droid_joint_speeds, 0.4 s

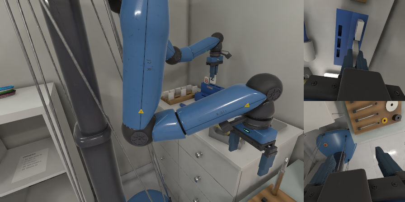R joints 18 -17 129 0 -112 -18, 306 -290 132, 0 0 -100, 0 -100 0, 94. L joints 7 38 68 0 -106 90, 643 283 194, 0 0 -100, 99 12 0, 11. Torso joints 845. Base. Camera -62 -545 512, 28 86 -42, 94 -34 -7

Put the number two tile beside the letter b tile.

[0.00, 0.01, -0.02, 0.00, 0.00, 0.00, 0.00, -0.01, 0.02, -0.08, 0.00, 0.05, 0.01, 1.00, 0.000, 0.000, 0.000, 0.000]
